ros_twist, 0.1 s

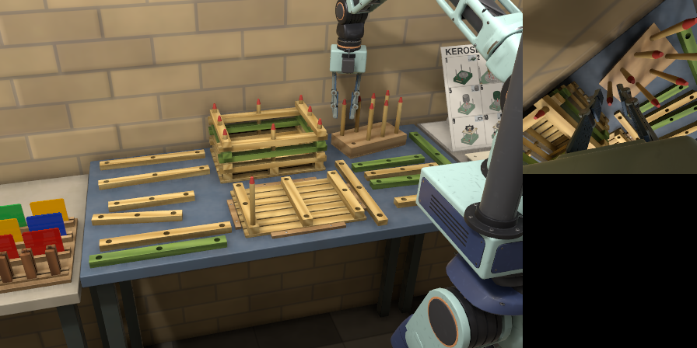R 656 92 114, 0 0 -100, -34 -94 0, 34. Base. Camera -641 627 726, 84 -19 -51, -22 -97 -1

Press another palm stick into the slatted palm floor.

twist: {linear: {x: -0.001, y: 0.005, z: -0.002}, angular: {x: 0.00, y: 0.00, z: 0.00}}
gripper: {position: 0.000}
cmd_vel: {linear: {x: 0.000, y: 0.000}, angular: {z: 0.00}}
